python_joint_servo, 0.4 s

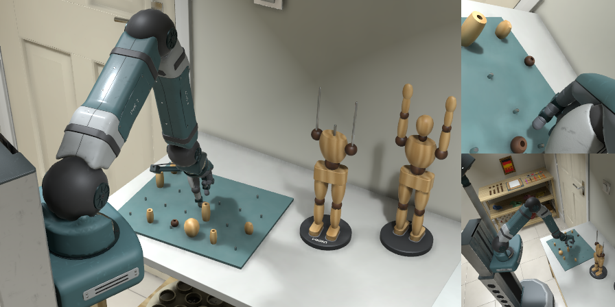R joints -29 52 114 -24 -10, 516 261 44, 6 -8 -99, 80 60 0, 20, tips 15 22 124, 15 72 125, 6 43 74. Torso joints 626. Camera -395 -1052 1194, 51 67 -54, 80 -60 0
arm.servo_j([-0.503, 0.911, 1.992, -0.416, -0.174])
arm.gripper.move(0.020)
arm.move_thumb(0.015, 0.022, 0.124)
arm.move_index(0.015, 0.072, 0.125)
arm.move_middle(0.006, 0.043, 0.074)
torso.move(0.626)

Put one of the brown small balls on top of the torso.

arm.servo_j([-0.502, 0.965, 1.966, -0.444, -0.175])
arm.gripper.move(0.012)
arm.move_thumb(0.015, 0.028, 0.124)
arm.move_index(0.015, 0.065, 0.125)
arm.move_middle(0.006, 0.043, 0.075)
